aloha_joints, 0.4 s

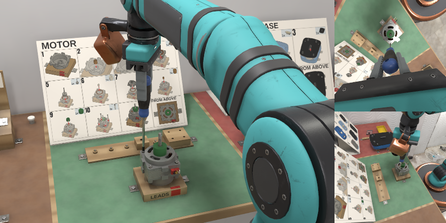R joints 8 -9 100 0 90 -56, 553 -74 253, 0 -1 -100, -74 67 -1, 33. Camera -180 280 655, 76 -43 -49, -48 -88 2
[0.148, -0.166, 1.738, -0.005, 1.563, -0.983, 0.30]

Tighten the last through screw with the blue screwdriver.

[0.140, -0.167, 1.743, 0.003, 1.563, 0.062, 0.01]
